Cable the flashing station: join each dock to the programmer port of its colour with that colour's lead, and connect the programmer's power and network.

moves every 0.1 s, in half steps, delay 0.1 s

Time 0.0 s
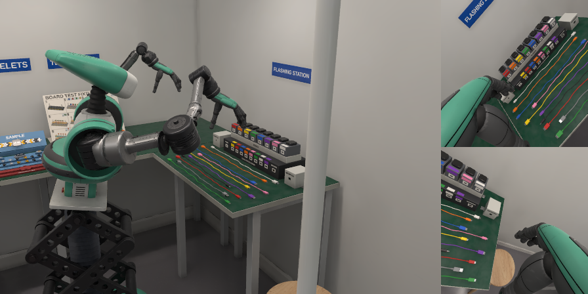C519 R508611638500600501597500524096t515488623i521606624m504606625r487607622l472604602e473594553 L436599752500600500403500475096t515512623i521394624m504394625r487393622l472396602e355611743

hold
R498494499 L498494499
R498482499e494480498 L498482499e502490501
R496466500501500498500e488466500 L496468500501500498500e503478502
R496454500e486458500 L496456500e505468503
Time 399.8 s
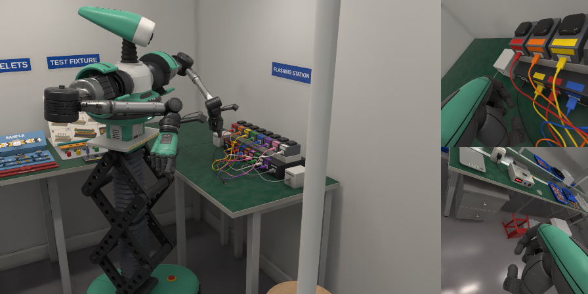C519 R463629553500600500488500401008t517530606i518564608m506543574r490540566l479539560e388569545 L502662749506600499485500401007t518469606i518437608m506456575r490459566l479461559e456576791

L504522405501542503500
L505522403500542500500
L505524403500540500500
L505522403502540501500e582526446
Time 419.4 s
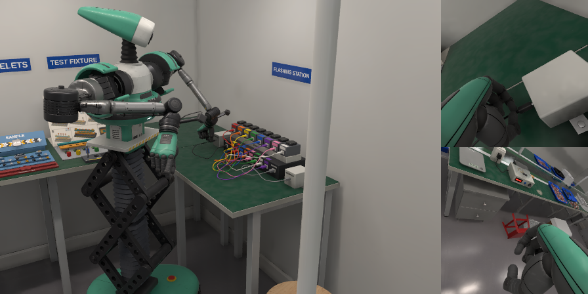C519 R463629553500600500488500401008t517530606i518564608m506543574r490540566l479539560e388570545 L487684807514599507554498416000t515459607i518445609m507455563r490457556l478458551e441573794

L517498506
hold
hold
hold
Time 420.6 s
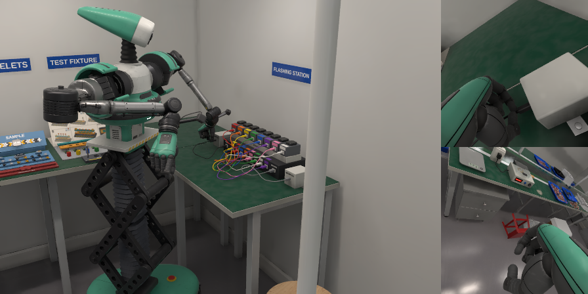C519 R463629553500600500488500401008t517530606i518564608m506543574r490540566l479539560e388570545 L488684807514599507554498416000t515458607i518445609m507455563r490457556l478458551e441573794

L511500502
L511500502
L514500504
L517500504
hold
L516500505
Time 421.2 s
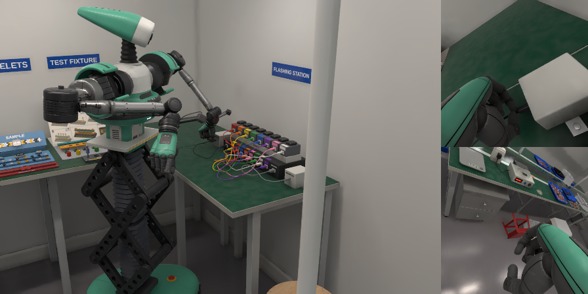C519 R463629553500600500488500401008t517530606i518564608m506543574r490540566l479539560e388570545 L488684807514599507554498416000t515458607i518445609m507455563r490457556l478458551e442573794

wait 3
L514500504t507477482i506523481
L512500503t505485489i504516487m500500502r500501502l501501501
L511500502t504500497i501501495m500501507r500502506l501502505
L509500501t503511501i499491498m499501509l501502507
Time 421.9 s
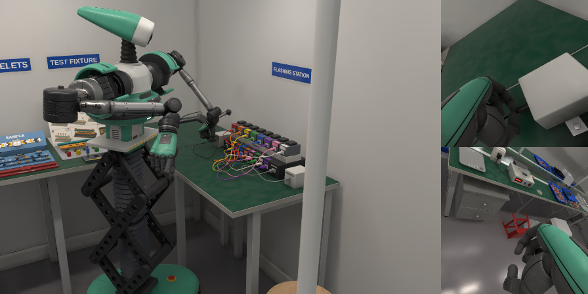C519 R463629553500600500488500401008t517530606i518564608m506543574r490540566l479539560e388570545 L488684807514599507554498416000t515459606i518445609m507455564r490457557l478459552e442573794

L506498499t503514502i499490499l500501504
L501496498t502515503i499490500m500500505r500500502l500500502
L495496497t500505500m500500502r500500502l500500502e490506501
L493494496t500500499i500499500r500500502
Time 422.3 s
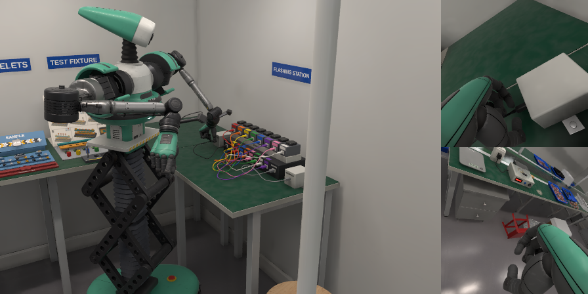C519 R463629553500600500488500401008t517530606i518564608m506543574r490540566l479539560e388570545 L489683807514599507554498416013t518473608i518433607m506456574r490459563l478460558e441573794

L488484492499498502500t499498499i500502501m500500501r500500502
L480476490499496502500
L465464480498492503500r500501501
L452454471497488505500r500501501
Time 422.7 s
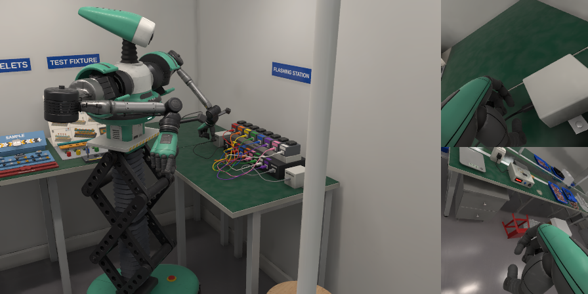C519 R463629553500600500488500401008t517530606i518564608m506543574r490540566l479539560e388570545 L486680805513599507556498417011t517471607i518435608m506456574r490459565l478460559e435571795

L436444463494482506500
L426438457493480507500e423476491
L419434455492478509500
L422434455492476509500
